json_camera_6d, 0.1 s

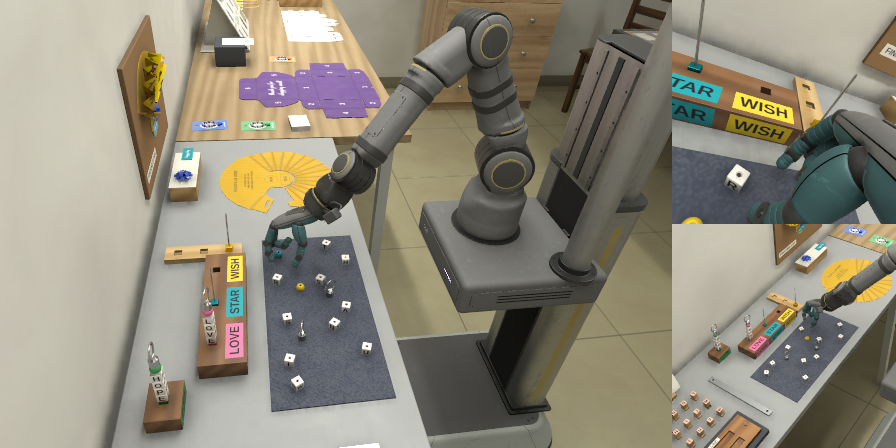R -101 67 946, -14 94 30, -96 -20 19, 22, tips 13 15 105, 13 63 105, 5 36 62. Camera 665, 5 -80 -60
{"arm": {"position": [-0.101, 0.067, 0.946], "rotation": [-0.241, 0.266, -0.934, -0.960, -0.204, 0.189], "gripper": 0.022, "thumb": [0.013, 0.015, 0.105], "index": [0.013, 0.063, 0.105], "middle": [0.005, 0.036, 0.062]}}

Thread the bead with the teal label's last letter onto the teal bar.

{"arm": {"position": [-0.104, 0.073, 0.937], "rotation": [-0.256, 0.262, -0.931, -0.955, -0.214, 0.203], "gripper": 0.022, "thumb": [0.013, 0.015, 0.105], "index": [0.013, 0.063, 0.106], "middle": [0.005, 0.037, 0.062]}}
